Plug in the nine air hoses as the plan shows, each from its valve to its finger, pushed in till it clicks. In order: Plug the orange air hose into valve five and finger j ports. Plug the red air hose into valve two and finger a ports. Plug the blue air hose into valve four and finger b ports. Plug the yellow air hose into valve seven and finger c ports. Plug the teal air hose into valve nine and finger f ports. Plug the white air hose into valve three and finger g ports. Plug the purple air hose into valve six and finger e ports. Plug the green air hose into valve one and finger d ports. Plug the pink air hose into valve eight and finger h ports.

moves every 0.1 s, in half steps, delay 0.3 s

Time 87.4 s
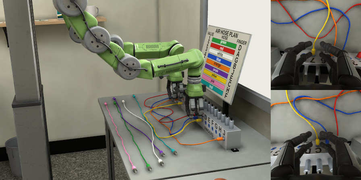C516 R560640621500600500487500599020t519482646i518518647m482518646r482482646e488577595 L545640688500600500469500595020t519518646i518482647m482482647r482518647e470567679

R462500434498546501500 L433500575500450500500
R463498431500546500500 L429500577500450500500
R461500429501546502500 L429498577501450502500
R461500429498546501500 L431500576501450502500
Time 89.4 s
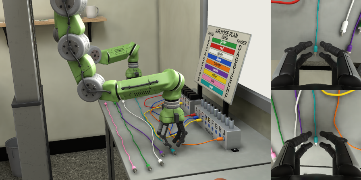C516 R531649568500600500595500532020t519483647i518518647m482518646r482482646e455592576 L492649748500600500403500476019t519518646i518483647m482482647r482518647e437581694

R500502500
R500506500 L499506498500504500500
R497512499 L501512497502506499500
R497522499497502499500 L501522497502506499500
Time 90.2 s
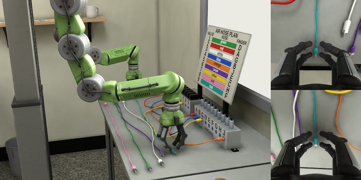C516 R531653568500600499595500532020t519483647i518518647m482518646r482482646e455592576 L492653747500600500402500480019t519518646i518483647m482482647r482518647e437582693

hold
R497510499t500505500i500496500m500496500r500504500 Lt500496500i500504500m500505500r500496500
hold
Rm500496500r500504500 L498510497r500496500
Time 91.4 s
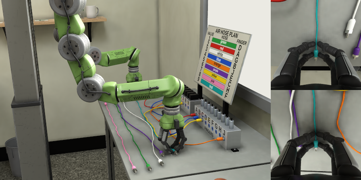C516 R532655568500600499595500532000t519492644i518507644m482512645r482488645e455592576 L493655747501600501402501481000t519509645i518493644m482489646r482513646e438582694

Lr500470484
hold
Rm500471484
Rt500516491r500529484
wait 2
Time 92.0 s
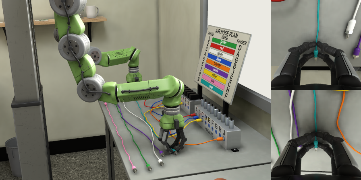C516 R532656568501600499595500532000t519493644i518506644m482511645r482489645e455592576 L493655747500600501402501481000t519508644i518494644m482489645r482512645e438582694

hold
L498506497
R496496501 L498498497
R496484501 L497484495
R501462502500494500500 L502462492500506500500
R504444502500486500500 L508444483500514500500
R508434509500476500500 L518436466500526500500
R516434516501466502500e514496500 L528440449498536501500e507478485
R524440520501462502500 L541452433498540501500
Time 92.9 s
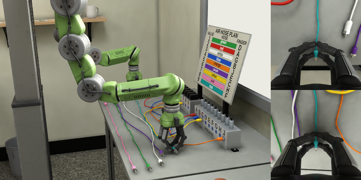C516 R532652568500600499594500533000t519493644i518506644m482511645r482489645e455592576 L493652746500600501402500482000t519508644i518494644m482489645r482512645e437582693

R529448524501462502500 L550466424498540501500
R531452527500462500500 L554476419498540501500
R529454528500460500500i500477486 L553480418500540500500
R528462527500462500500 L550484417499540498500
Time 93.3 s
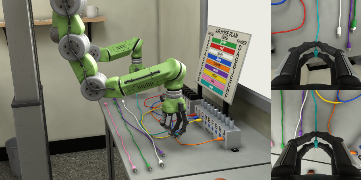C516 R535639571501600499585500553000t519493644i518506644m482511645r482489645e459591576 L499640737500600501400500506000t519508644i518494644m482489645r482512645e438579689

R527472525500462500500 L548488418499542498500
R525484526501462502500 L548492418497540499500
R528492527500462500500 L550496417497540499500
R528498527500462500500 L551500419499540498500
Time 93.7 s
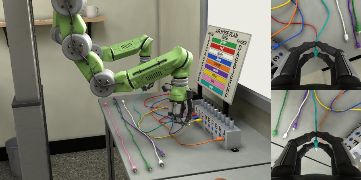C516 R542629577501600499566500575000t519493644i518506644m482511645r482489645e467588577 L511636719500600501406500535000t519508644i518494644m482489645r482512645e441577685

R528502527500460500500 L551500419499540498500
R528510527502460499500 L553504418499540498500
R525522526502462499500 L550508417499542498500
R525534526502462499500 L548512418499542498500
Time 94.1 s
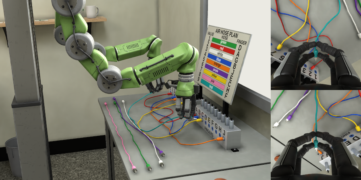C516 R548627583500600499542501591000t519493644i518506644m482511645r482489645e473585579 L522635702500600501421500561000t519508644i518494644m482489645r482512645e447576681

R528542527501462497500 L549516420499540498500
R528544527501462497500 L550520424499540498500
R527544525499464498500 L549522430499540498500
R524540520502466499500 L542526445499536498500
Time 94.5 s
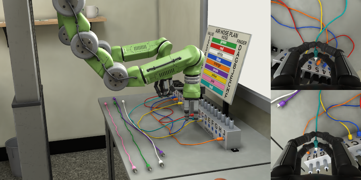C516 R554632589500600500514500599000t519493644i518506644m482511645r482489645e478583581 L533637684500600500443500582000t519508644i518494644m482489645r482512645e456574677

R523534516502470499500 L534528462499530498500
R518528509501480497500 L524526481499520498500
R512522507 L515520494499510498500
R505512504 L507514503
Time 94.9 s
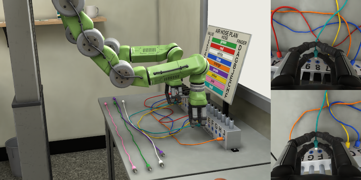C516 R560642594500600500487500599000t519493644i518506644m482511645r482489645e484581583 L544642669500600500469499595000t519508644i518494644m482489645r482512645e467570672

R502502503 L502506503
R500500500500498500500 L499500503
hold
hold
